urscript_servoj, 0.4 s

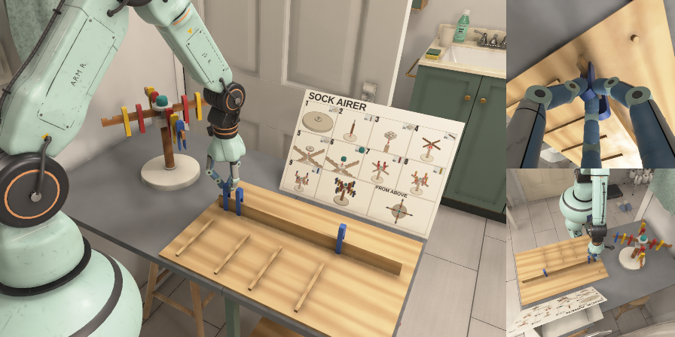R joints 35 33 113 6 31 44, 369 -266 913, 1 0 -100, 10 -99 0, 9, tips 0 -13 147, 10 5 147, -11 8 147. Torso joints 315. Base. Camera -498 -434 1540, 83 10 -55, 12 -99 0
servoj([0.6178, 0.5701, 1.9677, 0.1045, 0.5373, 0.7634])
rq_move(239)
set_thumb([0.000, -0.013, 0.147])
set_index([0.010, 0.005, 0.147])
set_middle([-0.011, 0.008, 0.147])
set_torso([0.315])
set_base([0.000, 0.000, 0.0000])

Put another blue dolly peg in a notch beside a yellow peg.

servoj([0.6170, 0.5512, 1.9681, 0.1023, 0.5550, 0.7661])
rq_move(255)
set_thumb([0.000, -0.001, 0.141])
set_index([-0.003, -0.002, 0.139])
set_middle([0.005, -0.003, 0.138])
